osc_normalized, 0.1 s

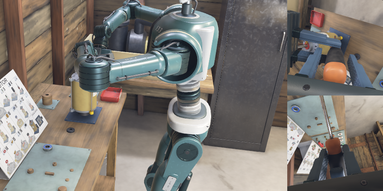R 373 9 306, -1 70 -72, -100 -1 0, 29. L 373 30 321, 0 -66 -75, -4 75 -66, 50. Base. Camera 41 1403 921, 8 -90 -43, -99 -12 7

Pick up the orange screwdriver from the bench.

[0.000, 0.000, 0.000, 0.000, 0.000, 0.000, 1.00, 0.000, 0.000, 0.000, 0.000, 0.000, 0.000, 0.81, 0.000, 0.000, 0.000]
